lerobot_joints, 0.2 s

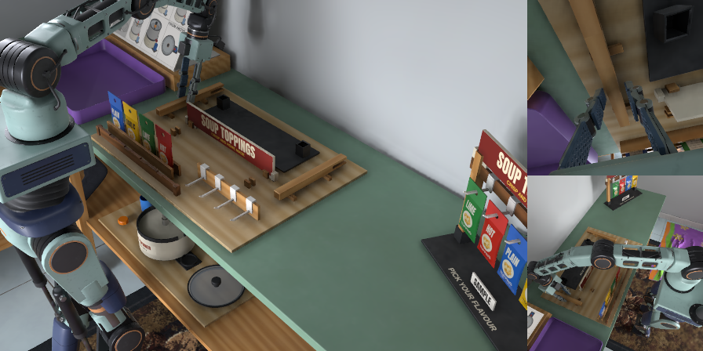R joints -20 80 6 38 0 78 -159, 585 250 57, -30 -1 -96, 2 -100 0, 36. Torso joints 452. Base. Camera -392 -1250 1050, 53 61 -59, 76 -65 0
{"j1.pos": -19.5, "j2.pos": 79.7, "j3.pos": 6.1, "j4.pos": 38.4, "j5.pos": -0.1, "j6.pos": 78.2, "j7.pos": -159.3, "grip.pos": 26, "t1.pos": 451.7, "forward.pos": 0.0, "left.pos": 0.0, "turn_left.pos": 0.0}

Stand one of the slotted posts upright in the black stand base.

{"j1.pos": -19.7, "j2.pos": 81.3, "j3.pos": 6.2, "j4.pos": 37.5, "j5.pos": -0.2, "j6.pos": 77.4, "j7.pos": -159.3, "grip.pos": 9, "t1.pos": 451.8, "forward.pos": -0.1, "left.pos": 0.3, "turn_left.pos": 0.0}
